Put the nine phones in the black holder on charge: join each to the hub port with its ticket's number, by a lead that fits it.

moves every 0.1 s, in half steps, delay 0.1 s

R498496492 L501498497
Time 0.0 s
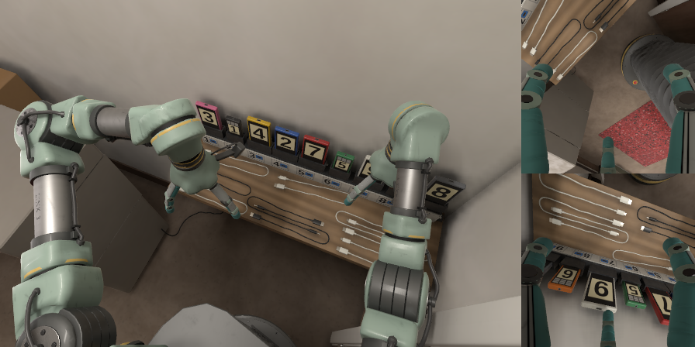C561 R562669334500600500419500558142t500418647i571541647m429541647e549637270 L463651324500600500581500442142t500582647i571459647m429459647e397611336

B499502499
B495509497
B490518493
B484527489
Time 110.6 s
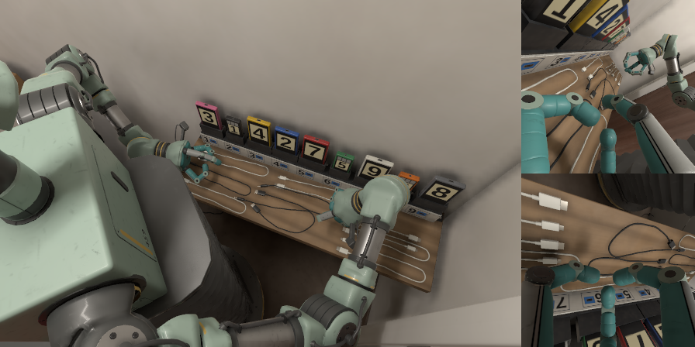C561 R538702331467593519426462556015t500482631i513507630m488507630e523659259 L460699372599509486508401488010t500499647i516491609m483490608e363646415

L580492506498466496500e534568475
L583494502496466502500e539572470
L584498495496468506500e546574467
L582502487494470512500e551576464
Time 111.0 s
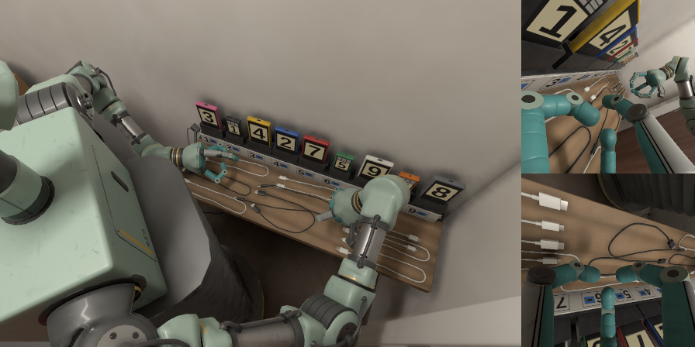C561 R538702331467593519426462556023t500480633i517510633m483509632e523659259 L473698374600509504509401491010t500499647i516491609m483490608e369657411

L583504478494476514500
L578506464492482520500
L575506453493488521500
L571506441491494522500e566564457
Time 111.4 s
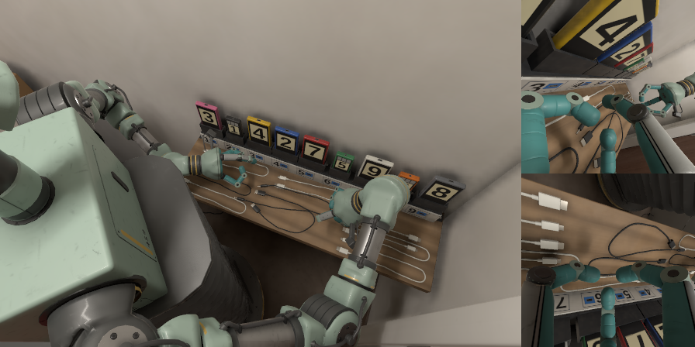C561 R538702331467593519426462556023t500480633i517510633m483510632e523659259 L486700370597518516519402497010t500499647i516491609m483490608e378669405

L565504433492502524500e565558455
L559500425491508522500e564550458
L552494419491512522500e563542461
L545490418492516520500e560536464
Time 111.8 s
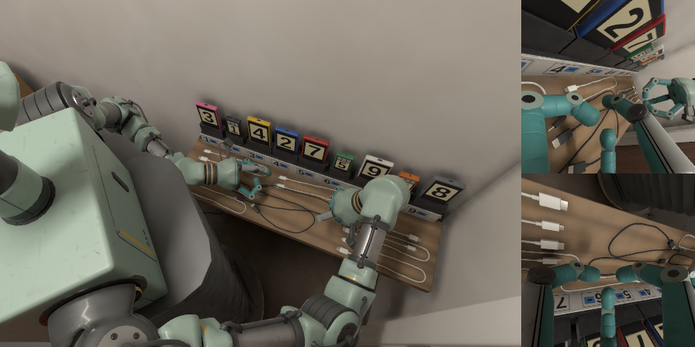C561 R538702331467593519426462556023t500480633i517510633m483510632e523659259 L496701359594531512531405501010t500499647i516491609m483490608e388678398

L538488422493518517500e556530469
L531488430494518514500e550524474
L522488440494516512500e543518479
L517488452497514508500e532512484
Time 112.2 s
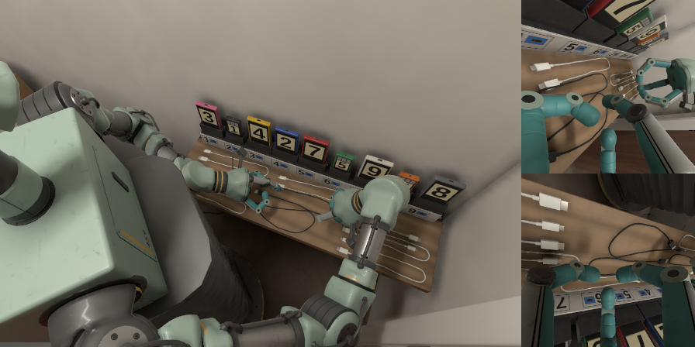C561 R538702331467592519426462556023t500480633i517510633m483510632e523659259 L502700347592539502539408502010t500499647i516491609m483490608e396682392

L510490466
L504492480499506503500
hold
L498496496
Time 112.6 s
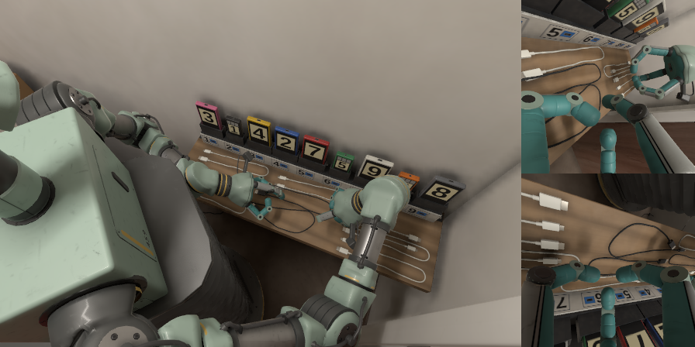C561 R538702331467593519426462556023t500480633i517510633m483510632e523659259 L504699343591541498541409501010t500499647i516491609m483490608e399683391

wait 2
L499498498
R498498496
R499498494500502500500 L500498496 B500500502
R500498491 L502498495500502500500 B500501504
R503496488 L505498491 B500501505
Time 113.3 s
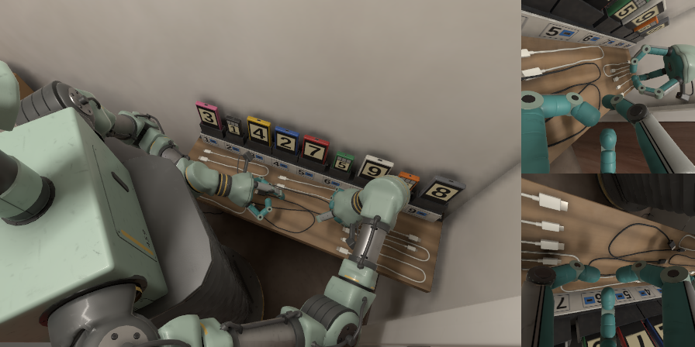C561 R538703331467592519426462556023t500480633i517510633m483510632e523659259 L504699343591541498541409501010t500499647i516491609m483490608e398683391

R505496487500502500500 L506498488499504498500 B500501505
R506496484500504500500 L506498486 B499501506
R506498480 L507498483500504500500 B499502508
R507496477500504500500 L509498482500504500500 B499502509
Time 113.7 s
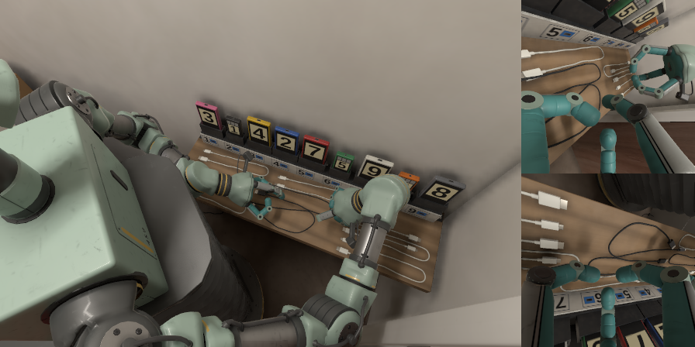C561 R538702331467592519426462556023t500480633i517510633m483510632e524659259 L503699343591541498541409501010t500499647i516491609m483490608e398684390

R508496474499506498500e498506483 L511498481500506500500 B500502510
R511496472 L513498481 B499502511
R511498468500506500500 L516498477500506500500 B499502512
R512498465500506500500 L515496475500506500500 B499502513
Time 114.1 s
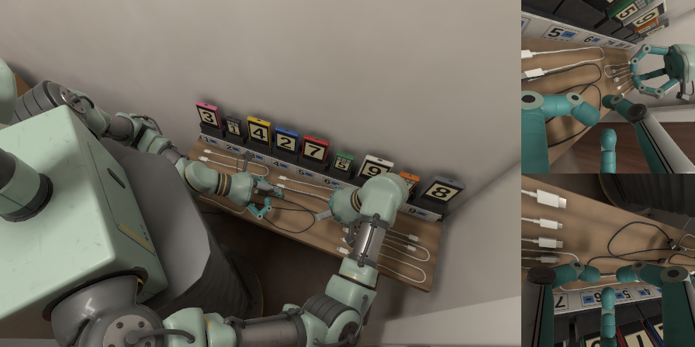C561 R538702332467593518426463556023t500480633i517510633m483510632e524659259 L503699343591541498541409501010t500499647i516491609m483490608e397684389

R512498461500508500500 L515496471500508500500 B499503515
R514498460500508500500 L517498470500508500500 B499503516
R514498460500508500500 L518498469500508500500 B499503516
R515496457500508500500 L520498468500508500500 B499503517
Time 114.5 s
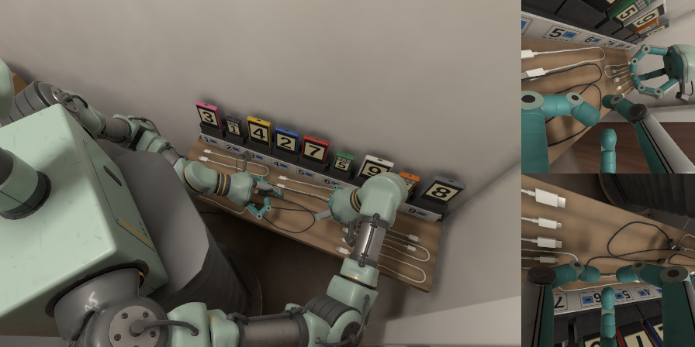C561 R537702332467593518426463556023t500480633i517510633m483510632e525660259 L503699344591541499541409501010t500499647i516491609m483490608e395685388

R518498454500510500500 L521496465500510500500 B499503518
R519496451500510500500 L523496465500510500500 B499503519
R520498448500510500500 L524498462500510500500 B499504519
R519496447500510500500 L524498462500510500500 B499504520
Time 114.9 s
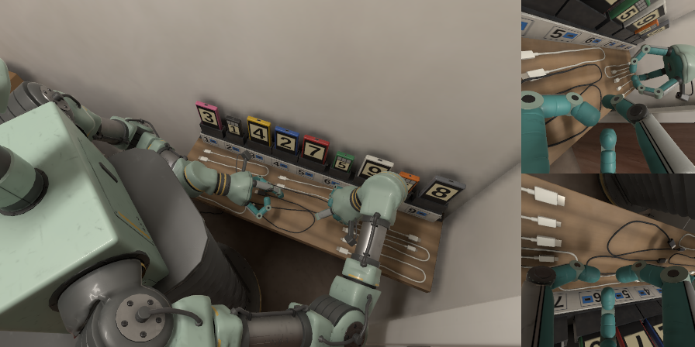C561 R537702332467593518426462555023t500480633i517510633m483510632e527659259 L503699344591541499541409501010t500499647i516491609m483490608e394686387

R519496447500510500500e500502453 L524498462500512500500 B499504521
R520498444500510500500e499504452 L525498459500512500500 B498504522
R521498443500512500500e499502452 L526498457500512500500 B498504522
R522496440500512500500e500498449 L527496456502512499500 B498504523
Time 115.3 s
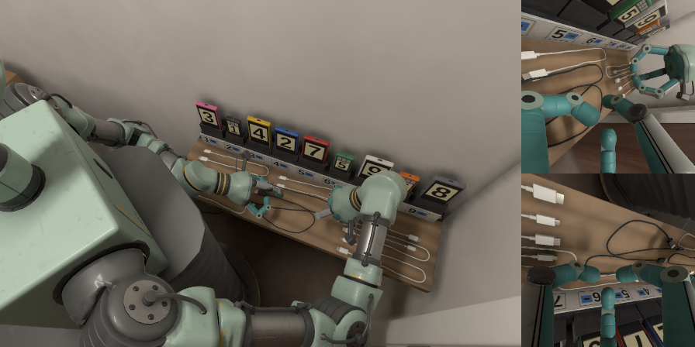C561 R537703333467593518425462555023t500480633i517510633m483510632e528660259 L503699344591541499541409501010t500499647i516491609m483490608e393686385

R523496438500512500500 L527496456500512500500 B499505524
R524496440500512500500 L529498455500512500500 B499505524
R522498440500512500500 L530498457500512500500 B499504524
R524498440500512500500 L529498455500512500500 B498504524
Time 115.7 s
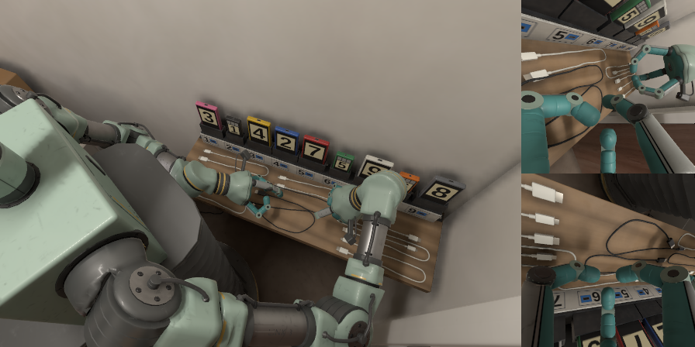C561 R537702334467593519425462555023t500480633i517510633m483510632e529659259 L503699345591541500541409501010t500499647i516491609m483490608e391686383

R524498435500512500500 L530496452500514500500 B498505525
R523496433500512500500 L530496452499514498500 B498505525
R523496433500514500500 L528496453500514500500 B498505525
R524496435500514500500 L530498452500512500500 B498505525
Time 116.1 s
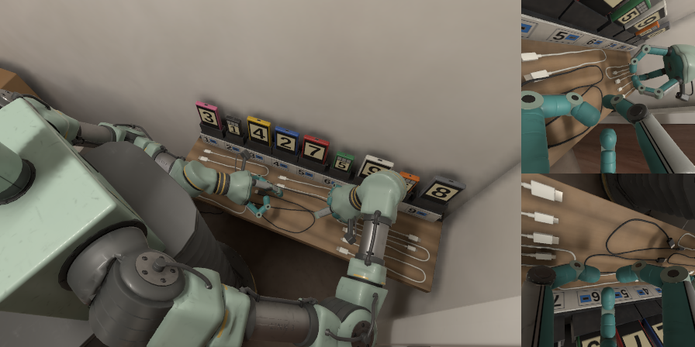C561 R537702334467592518425462554023t500480633i517510633m483510632e530657258 L502699345591541500541409502010t500499647i516491609m483490608e390685382

R526498434500514500500e496494442 L530496452500512500500 B499505526
R524498435500512500500e495494444 L529498450500514500500 B499504526
R524498435500512500500e495492444 L530498452500514500500 B498504525
R524496435500512500500 L532496451500514500500 B498505525
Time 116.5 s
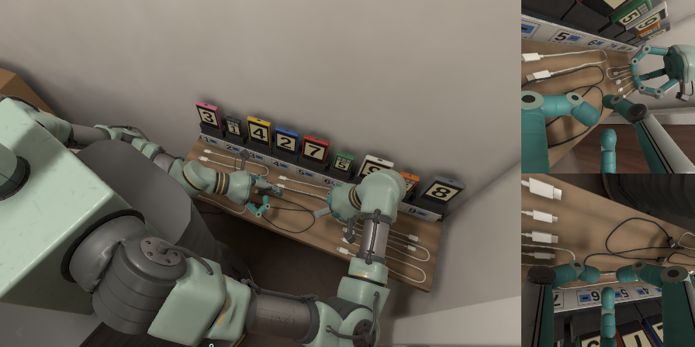C561 R537703334466592518425462554023t500480633i517510633m483510632e531656258 L502699345591541500541409502010t500499647i516491609m483490608e388685380

R525496432499514498500 L529496450500512500500 B498505525
R522496436499514498500 L528496453499512498500 B499505525
R525496437499512498500 L529498455500512500500e539494488 B499505525
R525496437500512500500 L531498454500514500500e540494490 B498504524
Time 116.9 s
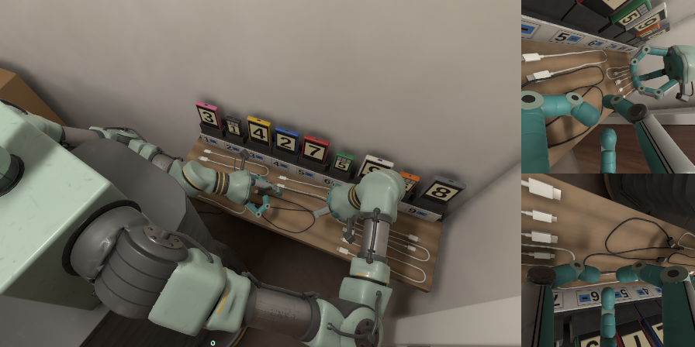C561 R537702334467593518425463554023t500480633i517510633m483510632e531653258 L502699345591541501541409502010t500499647i516491609m483490608e386684378

R526496439500512500500 L529498455500514500500 B498504524
R522498436500512500500 L528496453500512500500 B498504524
R521496439500512500500 L527496456500512500500 B499505523
R521496443500512500500 L527496458500512500500 B499504522
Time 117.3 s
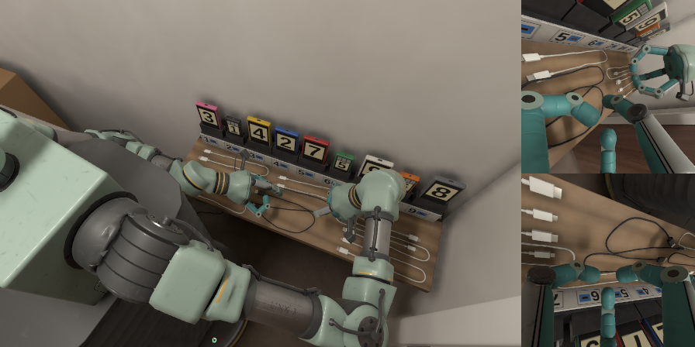C561 R537703334467593518425462554023t500480633i517510633m483510632e532649257 L502699345591541501541409502010t500499647i516491609m483490608e385683375

R522496445500512500500 L527498458500512500500 B499504522
R522498445500510500500e495480453 L527498460500512500500 B498504522
R522498445500510500500e494480456 L525498459500510500500 B498504521
R519496447500510500500e495480458 L523496460500510500500 B499504519
